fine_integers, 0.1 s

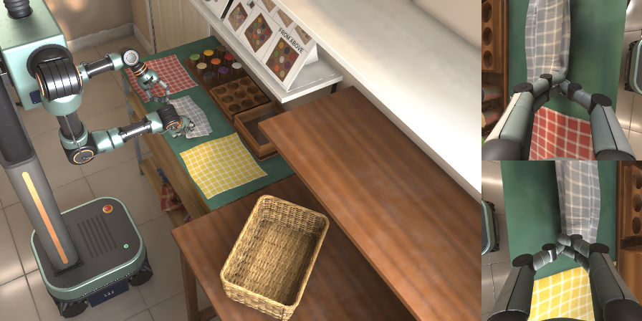R 486 -102 42, 40 37 -83, 90 0 44, 0, tips 0 -4 143, 12 1 143, -12 9 146. L 491 104 43, 40 -37 -84, -90 0 -43, 0, tips 0 5 143, 12 -3 144, -12 -8 146. Base. Camera -53 -1397 1484, 34 56 -76, 87 -50 3
48571,-10185,4223,20007,21856,8858,0,0,-411,14311,1152,144,14343,-1151,869,14629,49145,10373,4319,-20041,21879,-8855,0,0,461,14295,1151,-283,14366,-1151,-787,14560,0,0,0

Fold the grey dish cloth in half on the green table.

47768,-10220,3739,19933,21801,8999,0,0,566,13812,1152,-215,14169,-1151,-342,14118,48252,10372,3735,-19956,21826,-9008,0,0,-325,13845,1152,151,14165,-1151,203,14145,-2,-4,-1
